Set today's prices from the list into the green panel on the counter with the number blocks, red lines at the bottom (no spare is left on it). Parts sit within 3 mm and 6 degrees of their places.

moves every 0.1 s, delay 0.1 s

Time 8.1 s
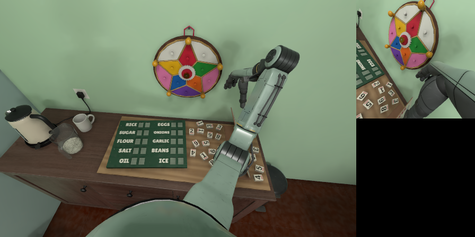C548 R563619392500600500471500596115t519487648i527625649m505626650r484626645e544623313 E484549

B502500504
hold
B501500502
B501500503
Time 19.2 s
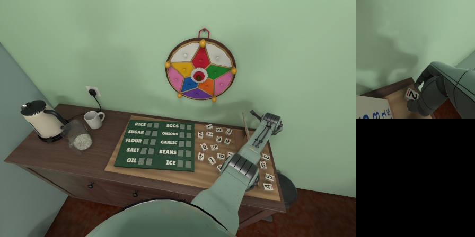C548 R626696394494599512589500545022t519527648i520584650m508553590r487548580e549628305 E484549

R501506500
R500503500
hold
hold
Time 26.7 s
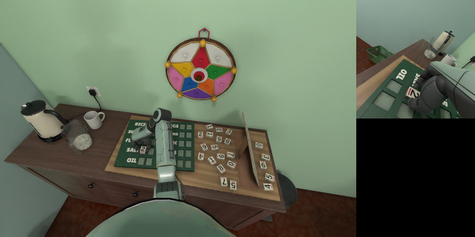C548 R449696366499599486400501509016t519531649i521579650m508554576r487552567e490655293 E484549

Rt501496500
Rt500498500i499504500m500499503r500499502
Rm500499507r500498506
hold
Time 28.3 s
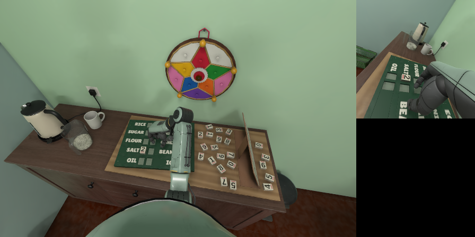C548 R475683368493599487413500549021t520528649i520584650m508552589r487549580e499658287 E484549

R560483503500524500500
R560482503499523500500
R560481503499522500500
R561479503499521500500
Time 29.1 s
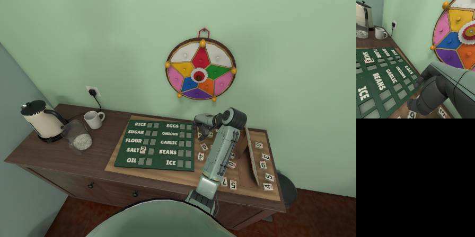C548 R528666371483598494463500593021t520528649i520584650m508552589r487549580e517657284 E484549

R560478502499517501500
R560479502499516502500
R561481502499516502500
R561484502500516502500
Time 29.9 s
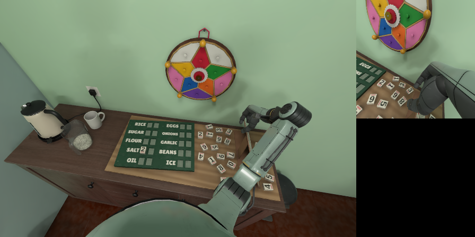C548 R581652373472596503511501599021t520528649i520584650m508552589r487549580e544643290 E484549

R558519502501512503500
R552532502502510503500
R543541503502508502500
R534546504501506501500
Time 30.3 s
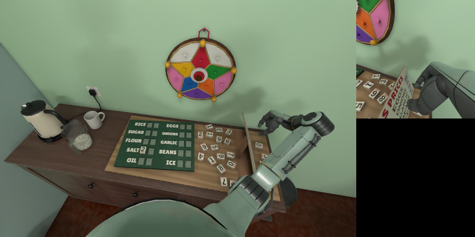C548 R605661374467594509527500596021t520528649i520584650m508552589r487549580e555636289 E484549

R525548504501504501500
R518548503501503501500
R512544503
R508538502501501499500
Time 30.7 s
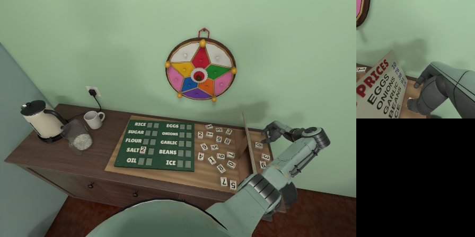C548 R616682375464593511533501595021t520528649i520584650m508552589r487549580e560631289 E484549

R504528502
R501519502
R500510502
hold
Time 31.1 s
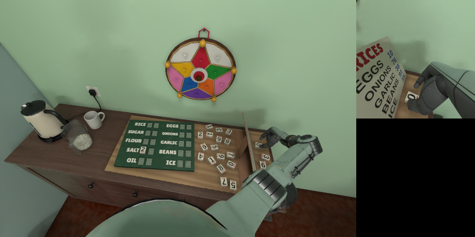C548 R618693376464593512533500594021t520528649i520584650m508552589r487549580e563627290 E484549

R499500500
hold
hold
hold
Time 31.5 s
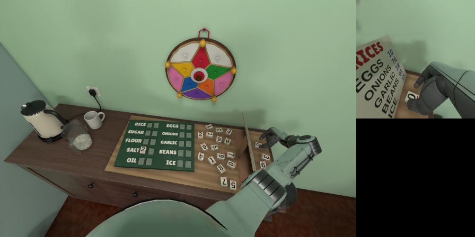C548 R618693376465593512533500594021t520528649i520584650m508552589r487549580e563627290 E484549

R500506500
R500511500
R500512500
R500511500
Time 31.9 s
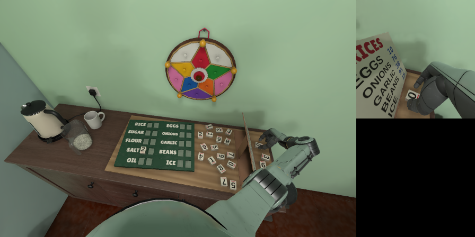C548 R618696376465593512533500594021t520528649i520584650m508552589r487549580e564626291 E484549

R500509500
R500506500
R500503500
hold
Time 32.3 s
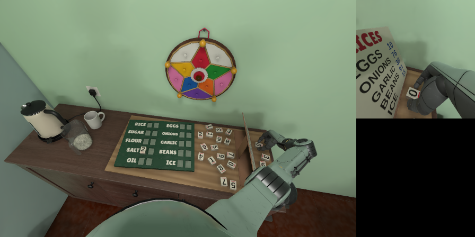C548 R618699376465593512533500594021t520528649i520584650m508552589r487549580e565624292 E484549

hold
Rt500502500i501496500
Rt500506500i501493500
Ri501493500
Rt500505500i501493500
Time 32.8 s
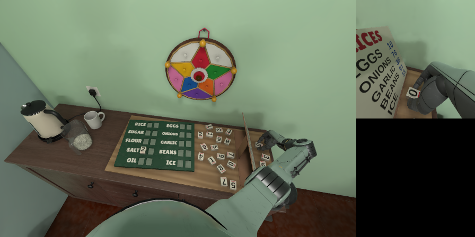C548 R618700376465593512533500594015t520532649i521579651m508552589r487549580e565624292 E484549

Rt500502499i500496499
Rt500507498i501492497m500500498r500500498
Rt501512497i502488496m500499496r500500496
Rt501514496i502487496
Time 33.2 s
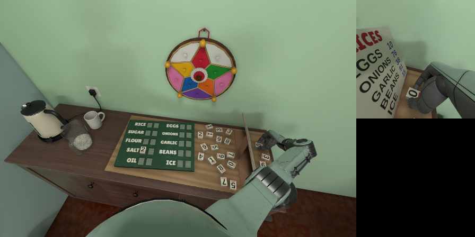C548 R618700376465593512533500594013t520532649i521577650m508553588r487549579e565624292 E484549

R499499500t501514497m500500496r500500496
R499493500m500500496r500500497
R500485500501500500500t501513497m500500496r500500497
R500477500501501500500m500500496r500501497
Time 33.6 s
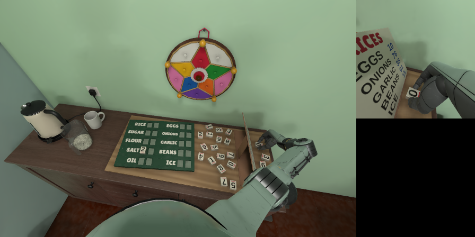C548 R618697376465593513533500594012t519533649i521577650m508552583r487549574e564625291 E484549

R498472500500502501500
R497467502500504501500m500500496r500501497
R495465503500507501500
R492463504500509501500t502513497m500501497r500501497
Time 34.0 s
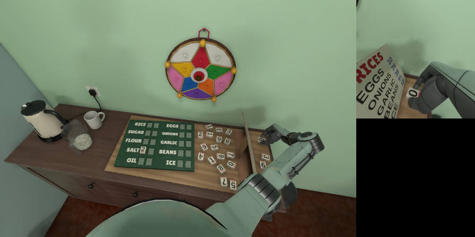C548 R617684377465593515538499592012t519533649i521577650m509552579r487550571e560631289 E484549

R489462505501510502500
R487462506501511502500
R483462507500513502500m500501499r500501499
R478462509500515501500
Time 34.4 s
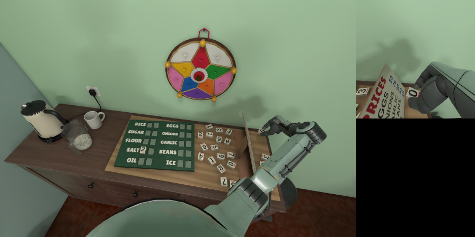C548 R612668379467592522553499585013t520533649i521577650m509553577r487551568e554637288 E484549

R472463510501516501500
R464467511501518501500
R455471514500520501500
R446482516499520501500
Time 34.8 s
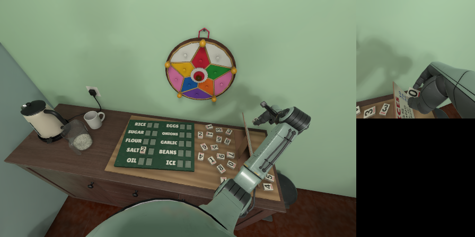C548 R599652384473591531574499567013t520533649i521576650m509554576r487552568e544644289 E484549

R440495517499520500500
R438509517499519500500
R439520517499517500500
R442528516499515500500
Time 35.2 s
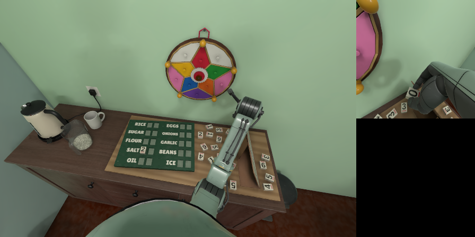C548 R574651391483591538591499542013t520533649i521577650m509554576r487552568e526650292 E484549

R445532516499513500500
R447535515498512500500
R448538515498512500500
R449538516499512500500
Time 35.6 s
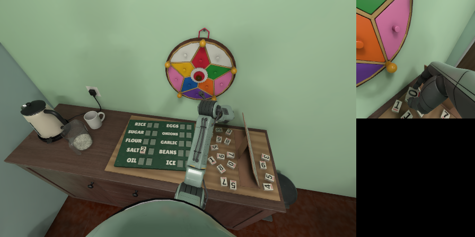C548 R550666398492592538597499523013t520533649i521576650m509554576r487552568e509655291 E484549

R449539516499512500500
R450536516499511500500
R453532516499511501500
R461526513499510501500
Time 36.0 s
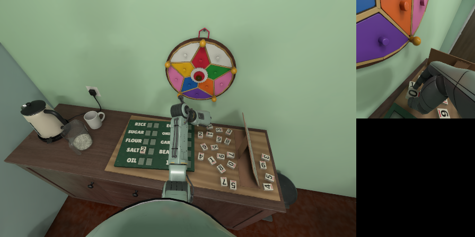C548 R528682405499593538600499505013t520533649i521576650m509554576r487552568e498655294 E484549

R471520510500508500500
R482515507500505500500
R491511503
R496507501
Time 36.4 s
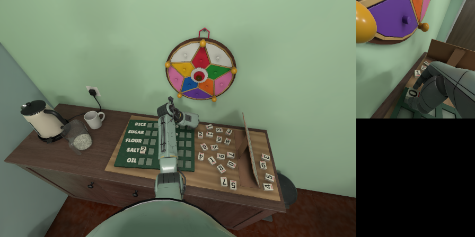C548 R517691409503593537600499494013t520533649i521576650m509554576r487552568e492651300 E484549

R499503500500500501500
R500501500
hold
hold
hold
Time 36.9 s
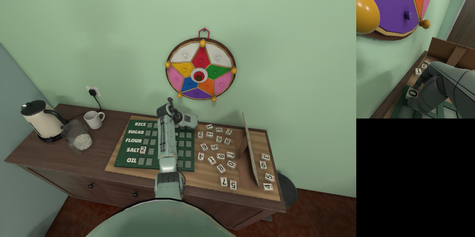C548 R516692409502593537600500494013t520533649i521576650m509554576r487552568e491650300 E484549

R501502500
R502504500
R502506500500501500500
R500506500
R500505500
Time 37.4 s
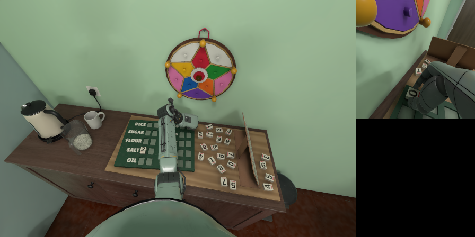C548 R517694409503593537600500493013t520533649i521576650m509554576r487552568e491650300 E484549

R500504500
R500503500
hold
hold
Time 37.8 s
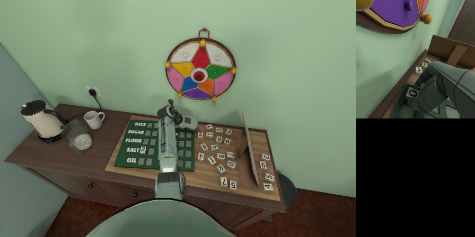C548 R517696409503593537600500493013t520533649i521576650m509554576r487552568e491650300 E484549

hold
Rt501507499i501494499
R500499500t500501500i500499500
Rt500499500i500501500
hold
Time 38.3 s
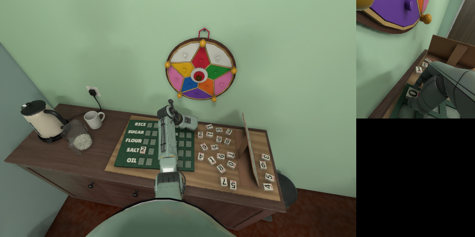C548 R517696409503593537600500493015t520532649i521578650m509554576r487552568e491650300 E484549

Rt500499500i500501500
Rt500499500
Rt500496500i499504500
hold
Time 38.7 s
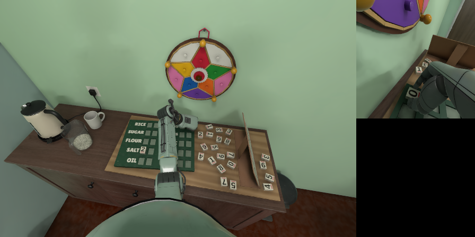C548 R517696409503593537600500493017t519531649i521579650m509554576r487552568e491650300 E484549

Rt500498500m500499503r500499503
Ri500502500m500499508r500498507
Rm500498509r500497508
Rm499499508r500498508
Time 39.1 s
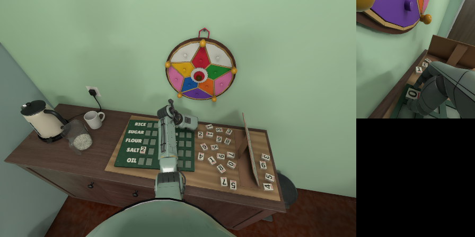C548 R517696409503593537600500493021t519528649i520583650m509553581r487550572e491650300 E484549

R500497500m499500506r500499505
R500492500m500500503r500500503
R501487499m500501503r500500502
R503484498
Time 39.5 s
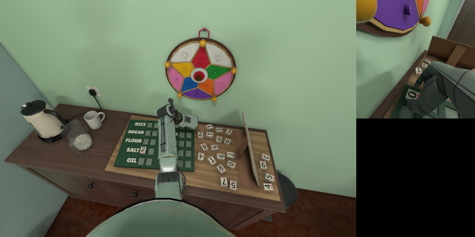C548 R517694409503593538600500493021t519528649i520584650m508552588r487548579e491650300 E484549

R508485494
R516488489499501500500
R526491483499503500500
R537493478498504500500
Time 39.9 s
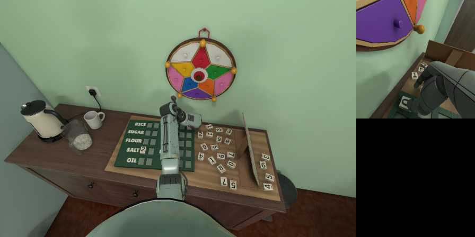C548 R522688405503593537600500492021t519528649i520584650m508553589r487548580e493651299 E484549

R546497475497505500500
R550500476496506500500
R550503477495508500500
R546505479495508501500
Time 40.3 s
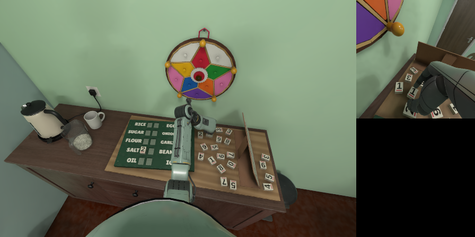C548 R542687395505595532599500484021t519528649i520584650m508553589r487548580e500654294 E484549

R538507483496507500500
R529509487496506500500
R519509491497504500500
R510509495
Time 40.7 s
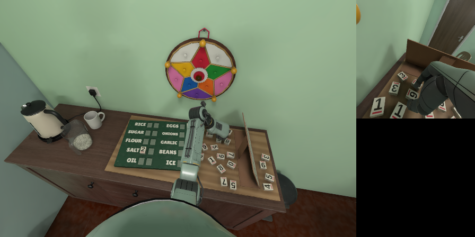C548 R558690388507596525597500474021t519528649i520584650m508553589r487548580e506654294 E484549

R505508498500501499500
hold
R500501500500501500500
hold
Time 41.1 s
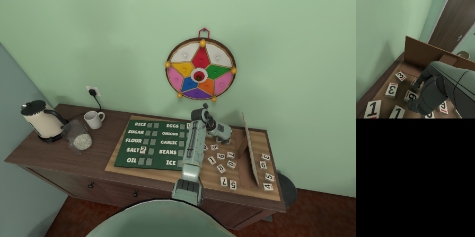C548 R560693387508597525596499473021t519528649i520584650m508553589r487548580e507654294 E484549

hold
R499505500
R499511500
R500513500
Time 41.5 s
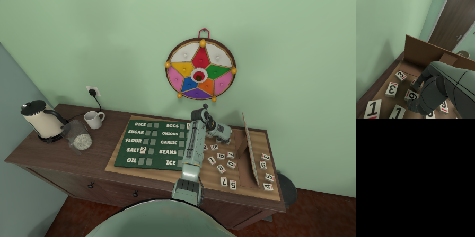C548 R560694387508597525596499473021t519528649i520584650m508553589r487548580e507654294 E484549

R500511500
R500509500
R500507499
hold
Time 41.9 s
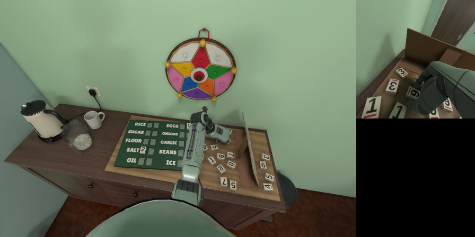C548 R560699387508597525596499473021t519528649i520584650m508553589r487548580e507654293 E484549

R500500500
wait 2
Rt500504500i500495500
Rt500506500i500494500
Ri500494500
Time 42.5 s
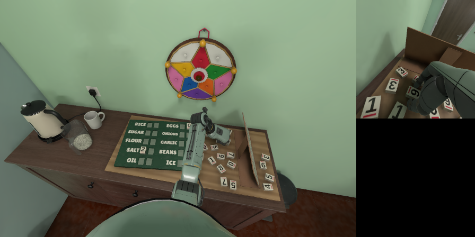C548 R560699387508597525596499473020t519529649i520583650m508553589r487548580e507654293 E484549

Rt500505500i501494500
Rt500502499i500496499
Rt500507498i501492498m500500498r500500498
Rt501512497i502488496m500500496r500500496
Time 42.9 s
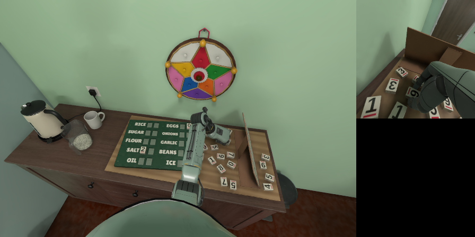C548 R560699387508597525596499473014t519533649i521578651m508553589r487548580e507654293 E484549

Rt501514497i502488497
R500496500i502487497m500500496r500500496
R500489500m500500496r500500497
R499483500500499500500m500500496r500500497
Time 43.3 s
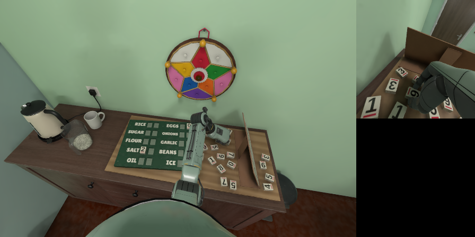C548 R560699387508597525596499473012t519533649i521577650m508553585r487548576e507654293 E484549

R497479500499497500500m500500496r500501497
R493479500500493500500
R487482499500488500500m500500496r500501497
R479487498500481500500
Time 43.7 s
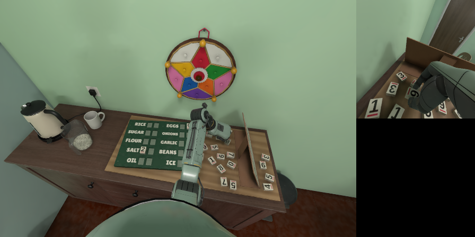C548 R558690387506597525598499478013t519533649i521577650m508553581r487549572e506655293 E484549

R472491499500475500500t502514496m500500497r500501497
R467496499500470500500m500501497
R465499499500467500500
R464500498500466500500t502513497i502487496r500502499
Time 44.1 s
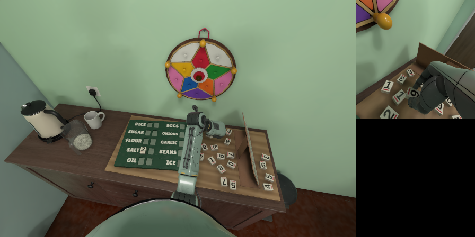C548 R546686386497597525599499514012t519534648i521577651m508553577r487550569e503660283 E484549

R463500499501466501500
R463500500501466501500
R463500500500466501500
R463501500500465501500
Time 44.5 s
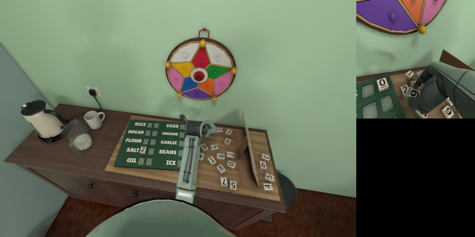C548 R530686386486597521579499561013t520533649i521577650m508554575r487552568e502663273 E484549

R463500500500465501500
R463500499500466501500
R463500500500466501500
R462501500500466501500
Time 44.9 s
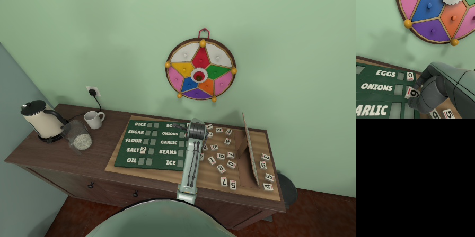C548 R513686385478597510538499593013t520533649i521577650m508554575r487552568e502664271 E484549

R462501501500466502500
R462500501500465502500
R461500501499465501500
R461500501499466501500
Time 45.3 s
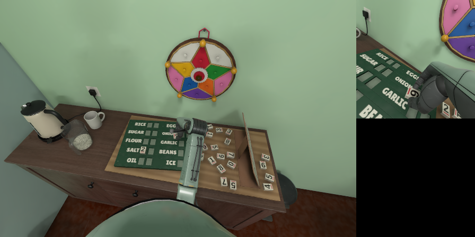C548 R496686384475597498487499599013t520533649i521577650m508554575r487552568e503662277 E484549

R461500500500466501500
R461500500500466501500
R461499500499466501500
R460500500499465501500
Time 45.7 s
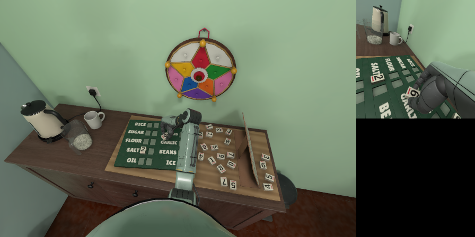C548 R479686384480597486439499579013t520533649i521577650m508554575r487552568e502657289 E484549

R460501500499465501500
R461502500499467501500
R464504500499470500500
R470506499500475500500
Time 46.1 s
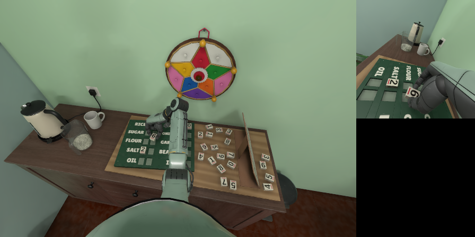C548 R462687383489597477408499538013t520533649i521577650m508554575r487552568e497647305 E484549

R477508499500481501500
R486509499500488501500
R493508500500494500500
R497506500500497500500
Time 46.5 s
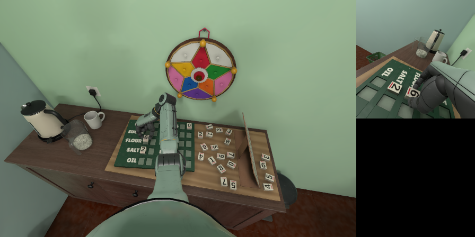C548 R452690383497597474400499509013t520533649i521577650m508554575r487552568e491639314 E484549

R499503500
hold
hold
hold
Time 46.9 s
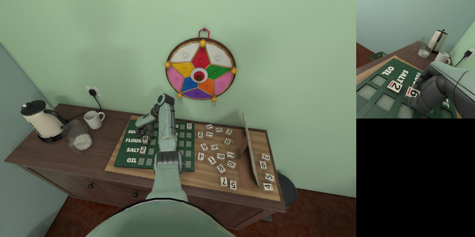C548 R451692383497597474400499506013t520533649i521577650m508554575r487552568e490638315 E484549

R499502500500502499500
R498505501500503499500
R498506500
R499506500500501500500
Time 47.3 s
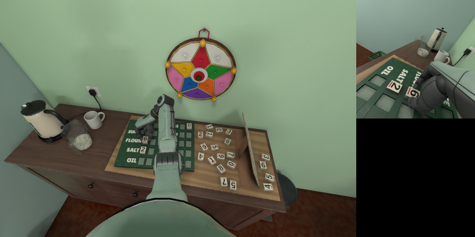C548 R451694383498597474400500508013t520533649i521577650m508554575r487552568e490639315 E484549

R500506500
R500504500
R500502501
hold
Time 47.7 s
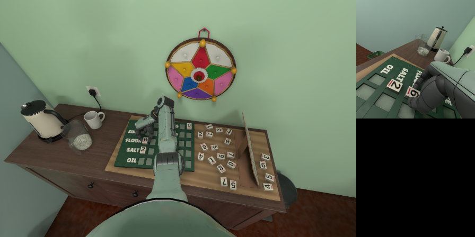C548 R451696383497596474400500509013t520533649i521577650m508554575r487552568e490639314 E484549

R500501500
hold
hold
R500498500
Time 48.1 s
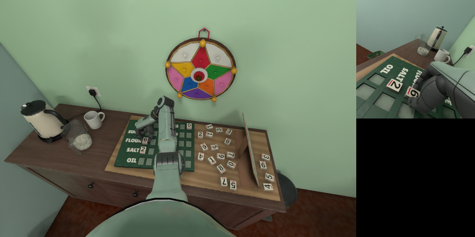C548 R451696383497597474400500509013t520533649i521577650m508554575r487552568e490639315 E484549

R500495500
R500496500
hold
hold
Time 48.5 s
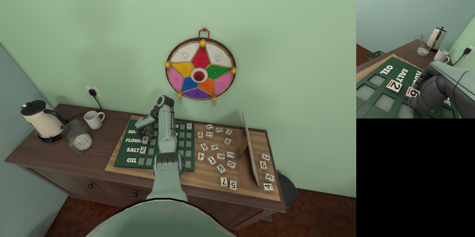C548 R451695383497597474400500509013t520533649i521577650m508554575r487552568e490639314 E484549

hold
R500500500501500501500
R500501501
R500502500
R500502500
R500503500
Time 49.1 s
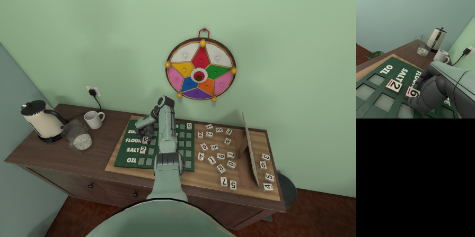C548 R451695383497597475400499509013t520533649i521577650m508554575r487552568e490639314 E484549

hold
hold
R500500500
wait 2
R500499500t501507499i500494499
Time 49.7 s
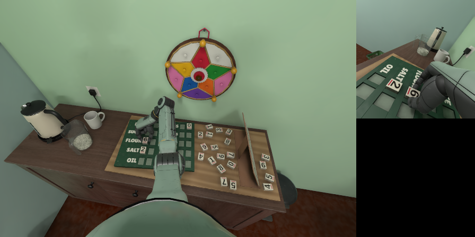C548 R451696383497597475400499509013t520533649i521577650m508554575r487552568e490639314 E484549

Rt499500500i500499500
Rt500499500i500501500
hold
Rt500499500i500501500
